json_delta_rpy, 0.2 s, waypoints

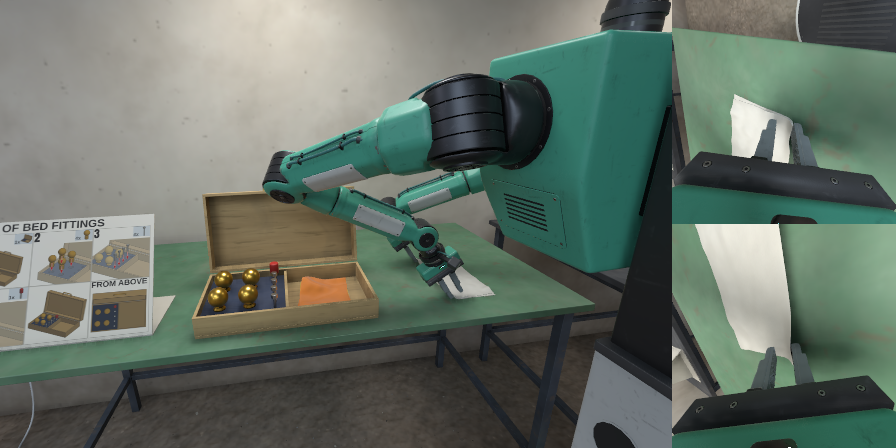R 615 19 26, -2 -54 -84, 6 84 -54, 22. L 368 34 24, -2 -52 -85, 5 85 -53, 22. Base. Camera -374 549 494, 93 -22 -30, -24 -97 -2

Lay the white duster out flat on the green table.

{"right": {"position": {"x": 1.2, "y": 16.1, "z": 29.8}, "rotation": {"roll": 5.0, "pitch": -0.6, "yaw": 0.0}}, "left": {"position": {"x": 0.5, "y": 18.2, "z": 30.4}, "rotation": {"roll": 5.0, "pitch": -0.5, "yaw": 0.0}}, "base": {"forward": -0.4, "left": 0.4, "turn_left": 0.0}}
